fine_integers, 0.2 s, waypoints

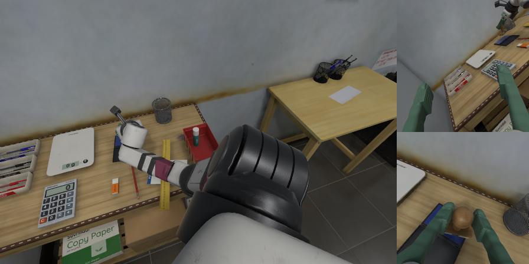R 579 -444 112, 71 -46 -53, -55 -84 -1, 28. L 582 173 208, 45 -89 -7, -85 -40 -35, 100. Camera 84 -72 671, 29 -61 -74, -90 -43 0
57934,-44366,11162,24284,-7311,13442,2830,58173,17257,20813,14811,-13341,17275,10000

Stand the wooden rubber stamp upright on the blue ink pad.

60690,-43735,7589,24488,-6958,13441,4641,58122,17244,20854,14785,-13341,17277,10000
